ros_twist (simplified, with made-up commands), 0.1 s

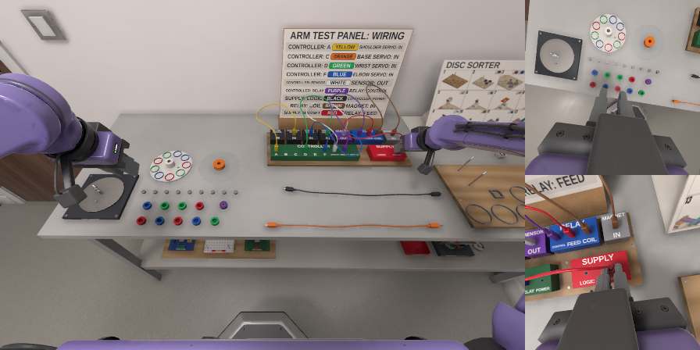R 664 -482 65, 57 -1 -82, -1 -100 1, 11. L 419 292 245, 38 0 -93, 0 -100 0, 21. Head 0 52. Camera 122 2 596, 62 0 -78, 0 -100 0

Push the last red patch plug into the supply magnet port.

right_twist: {linear: {x: -0.001, y: -0.001, z: -0.018}, angular: {x: 0.00, y: 0.00, z: 0.00}}
right_gripper: {position: 0.000}
left_twist: {linear: {x: 0.000, y: 0.000, z: 0.000}, angular: {x: 0.00, y: 0.00, z: 0.00}}
left_gripper: {position: 0.021}
head: {pan: 0.00, tilt: 0.00}
